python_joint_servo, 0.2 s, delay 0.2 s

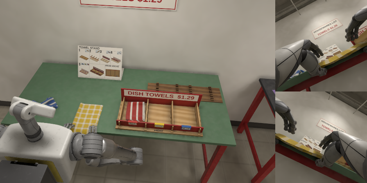R joints 21 36 -91 92 -85 -84 131, 465 -81 9, 89 20 -41, 42 0 91, 51, tips 13 18 134, 25 87 136, 6 84 135, -11 84 131. L joints 16 35 -82 91 -91 -76 131, 466 71 8, 88 -21 -42, -43 0 -90, 50, tips 13 -17 134, 25 -82 135, 6 -85 135, -11 -84 131. Torso joints 762. Base. Camera -453 -502 1363, 71 6 -70, 10 -99 1
right.servo_j([0.374, 0.629, -1.583, 1.601, -1.488, -1.464, 2.285])
right.gripper.move(0.051)
right.move_thumb(0.013, 0.018, 0.134)
right.move_index(0.025, 0.087, 0.136)
right.move_middle(0.006, 0.084, 0.135)
right.move_ring(-0.011, 0.084, 0.131)
left.servo_j([0.271, 0.603, -1.427, 1.592, -1.584, -1.327, 2.279])
left.gripper.move(0.050)
left.move_thumb(0.013, -0.017, 0.134)
left.move_index(0.025, -0.082, 0.135)
left.move_middle(0.006, -0.085, 0.135)
left.move_ring(-0.011, -0.084, 0.131)
torso.move(0.762)
base.move(0.000, 0.000, 0.000)

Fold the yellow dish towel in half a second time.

right.servo_j([0.371, 0.629, -1.583, 1.607, -1.491, -1.466, 2.280])
right.gripper.move(0.039)
right.move_thumb(0.015, 0.024, 0.134)
right.move_index(0.025, 0.079, 0.136)
right.move_middle(0.006, 0.076, 0.135)
right.move_ring(-0.011, 0.076, 0.131)
left.servo_j([0.268, 0.607, -1.427, 1.600, -1.586, -1.329, 2.275])
left.gripper.move(0.038)
left.move_thumb(0.014, -0.022, 0.134)
left.move_index(0.025, -0.075, 0.135)
left.move_middle(0.006, -0.076, 0.135)
left.move_ring(-0.011, -0.076, 0.131)
